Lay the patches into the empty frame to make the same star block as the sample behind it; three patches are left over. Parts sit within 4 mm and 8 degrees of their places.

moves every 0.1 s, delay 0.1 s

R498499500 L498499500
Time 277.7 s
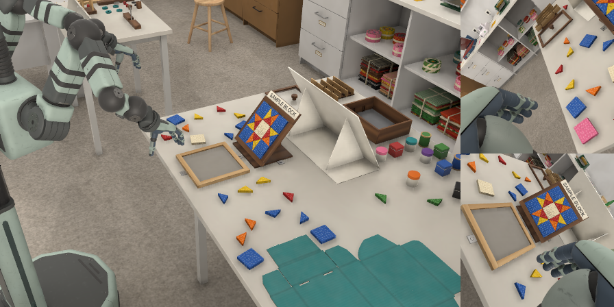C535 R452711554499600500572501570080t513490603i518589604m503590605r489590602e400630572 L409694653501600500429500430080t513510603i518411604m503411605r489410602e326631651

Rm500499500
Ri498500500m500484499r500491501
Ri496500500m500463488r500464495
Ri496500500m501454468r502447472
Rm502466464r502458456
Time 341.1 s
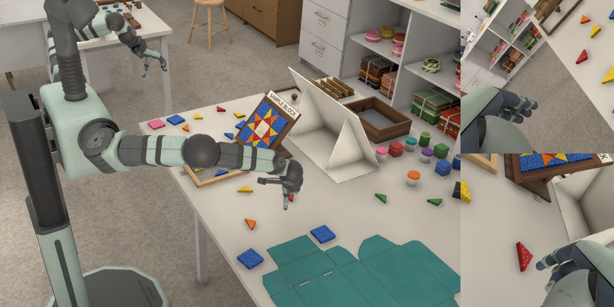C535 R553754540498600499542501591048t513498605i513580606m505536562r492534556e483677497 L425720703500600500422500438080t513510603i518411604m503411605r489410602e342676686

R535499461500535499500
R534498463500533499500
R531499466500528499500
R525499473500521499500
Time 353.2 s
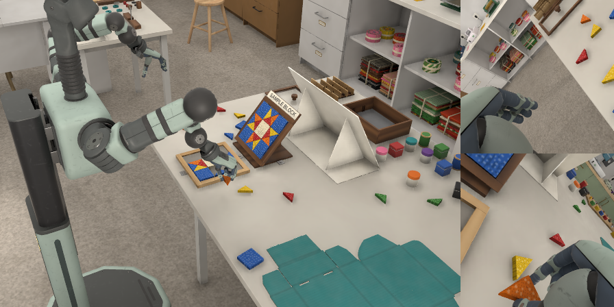C535 R498755577500600499600500504010t513523605i513556606m506537556r491535550e481659535 L425720703500600500422500438080t513510603i518411604m503411605r489410602e342676686

R476500546e482495554
R479503540500499500500
R483508532
R491513518
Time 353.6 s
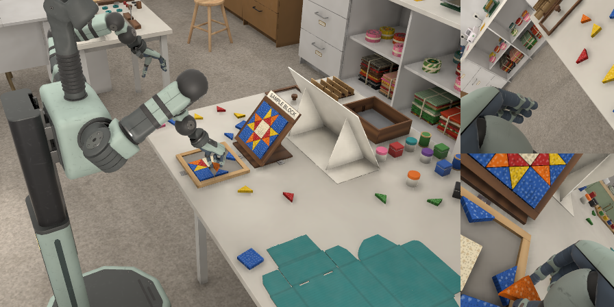C535 R489757595500600499600500506010t513523605i513556606m506537556r491535550e474659555 L425720704500600500422500438080t513510603i518411604m503411605r489410602e342676686

R497516505
R500511499
R500504498
hold
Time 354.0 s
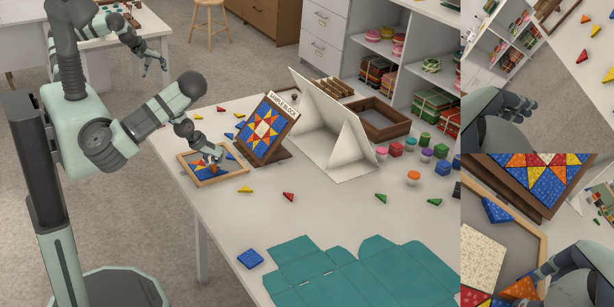C535 R489761596500600500600500506010t513523605i513556606m506537556r491535550e474662559 L425720703500600500422500438080t513510603i518411604m503411605r489410602e342676686

hold
R499501499501500500500
R500502498t501505499i500494498
R500503498
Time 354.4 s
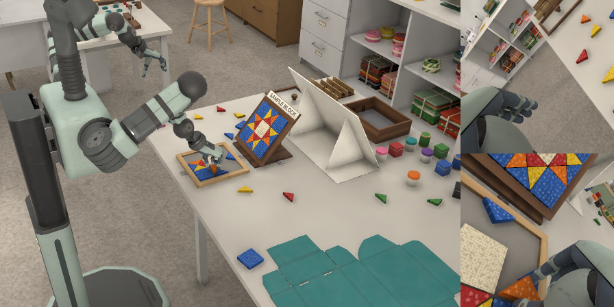C535 R489762596500600500600500506010t513523605i513555606m506537556r491535550e474663559 L425720704500600500422500438080t513510603i518411604m503411605r489410602e342676686

hold
R499501499
R499501499
R500501498
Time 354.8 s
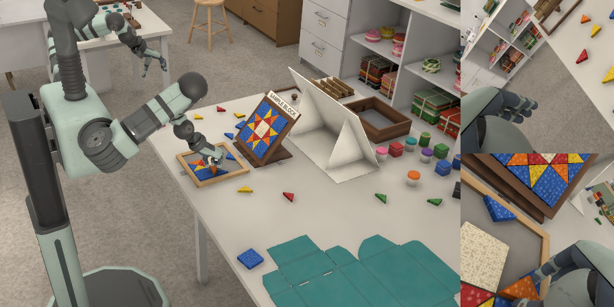C535 R489763596500600500600500506010t513523605i512555605m506537556r491535550e475663559 L425720704500600500422500438080t513510603i518411604m503411605r489410602e342676686

hold
R500501498
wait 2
Rt500503499i500497499
Rt500499500i500499500
